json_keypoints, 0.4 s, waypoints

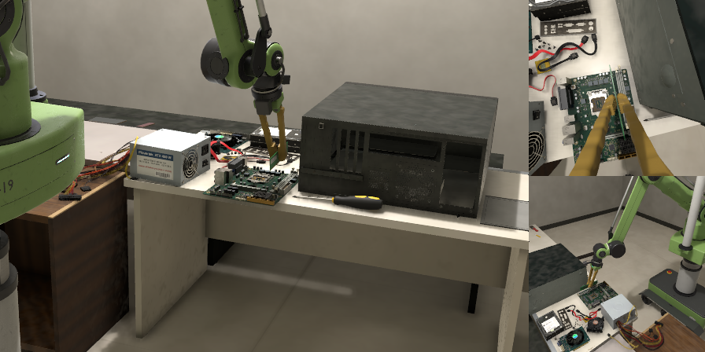R 285 773 80, 9 33 -94, 100 -3 9, 1. Camera 773 -882 607, -28 90 -32, 95 31 4
{"arm": {"points": [273.3, 733.2, 192.3, 274.0, 773.4, 78.7, 295.0, 772.8, 80.6]}}

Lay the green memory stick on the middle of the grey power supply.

{"arm": {"points": [169.7, 722.1, 255.8, 145.4, 757.5, 143.3, 165.2, 759.0, 141.2]}}
